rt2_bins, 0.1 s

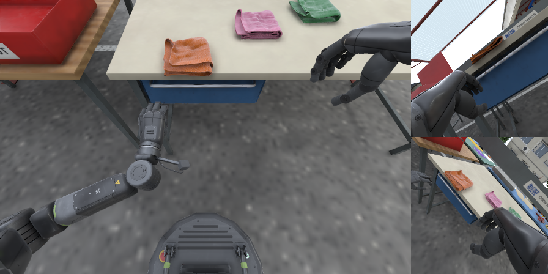R 441 -233 928, 8 3 -100, 93 35 9, 43, tips 15 18 124, 21 76 125, 4 76 126, -13 76 122, -28 78 109. L 540 139 696, 79 -2 -61, -61 1 -79, 30, tips 14 -25 125, 21 -70 125, 4 -70 125, -13 -70 122, -28 -73 109. Base. Head 0 45. Camera 215 -1 1151, 47 0 -88, 0 -100 0

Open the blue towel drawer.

0 128 128 128 128 128 128 139 128 128 128 128 128 128 128 128 128 128 128 128 128 128 128 131 121 128 129 113 129 175 128 128 128 128 128 128 128 128 128 128 128 128 128 128 128 128 128 128 128 128
